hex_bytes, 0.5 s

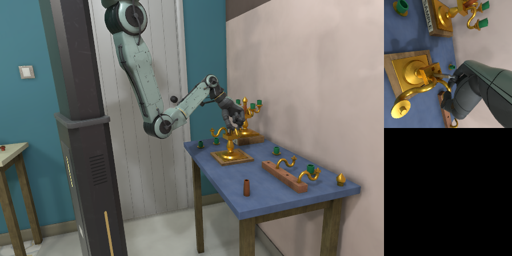R 197 312 1130, 14 81 -57, 79 25 55, 0, tips 23 42 129, 25 66 131, 8 54 76, -13 52 68. Base. Camera 470, -1 25 97, 100 5 0

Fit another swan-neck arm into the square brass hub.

819806827800800800FFF7D96DA8A67C59088A7800800800800800800800800800
